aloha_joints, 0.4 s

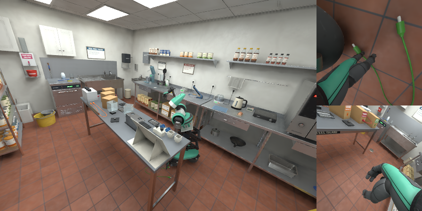R joints 126 71 -36 116 -88 116 -126, 468 -300 995, 3 14 -99, 98 -18 0, 31, tips 15 24 124, 24 70 125, 6 70 125, -10 40 66, -21 39 60. L joints 28 23 -80 24 -111 -18 43, 261 347 79, 78 25 -58, 43 46 78, 48, tips 69 -88 86, 34 -145 95, 6 -157 98, -23 -148 93, -49 -123 84. Torso joints 16. Base. Camera 141 1698 1679, 19 -90 -38, -96 -25 9
[0.497, 0.405, -1.399, 0.422, -1.944, -0.323, 0.747, 0.50, 0.069, -0.088, 0.086, 0.034, -0.145, 0.095, 0.006, -0.157, 0.098, -0.023, -0.148, 0.093, -0.049, -0.123, 0.084, 2.206, 1.242, -0.632, 2.020, -1.533, 2.021, -2.204, 0.32, 0.015, 0.024, 0.124, 0.024, 0.070, 0.125, 0.006, 0.070, 0.125, -0.010, 0.040, 0.066, -0.021, 0.039, 0.060, 0.016, 0.000, 0.000, 0.000]

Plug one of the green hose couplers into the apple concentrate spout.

[0.498, 0.376, -1.421, 0.378, -1.957, -0.340, 0.781, 0.50, 0.068, -0.087, 0.086, 0.034, -0.146, 0.093, 0.005, -0.157, 0.098, -0.023, -0.148, 0.093, -0.049, -0.123, 0.082, 2.206, 1.242, -0.632, 2.020, -1.533, 2.021, -2.203, 0.33, 0.015, 0.024, 0.124, 0.024, 0.069, 0.125, 0.006, 0.070, 0.125, -0.010, 0.040, 0.066, -0.021, 0.039, 0.060, 0.016, 0.000, 0.000, 0.000]
